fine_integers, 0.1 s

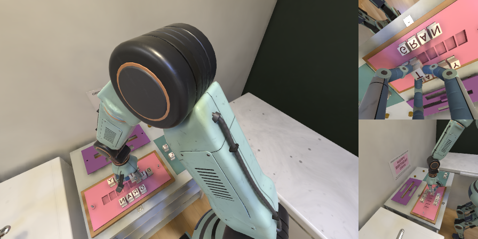R 366 185 915, 1 -1 -100, 86 50 0, 23, tips 0 -22 146, 16 9 145, -17 10 146. Base. Camera 37 165 1544, 56 -39 -73, -57 -82 0
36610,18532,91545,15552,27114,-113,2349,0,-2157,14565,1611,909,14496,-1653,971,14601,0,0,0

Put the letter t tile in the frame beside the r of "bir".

36962,20316,89402,15567,27152,6,907,0,-1472,14303,980,537,14202,-825,352,14176,-1,0,-1
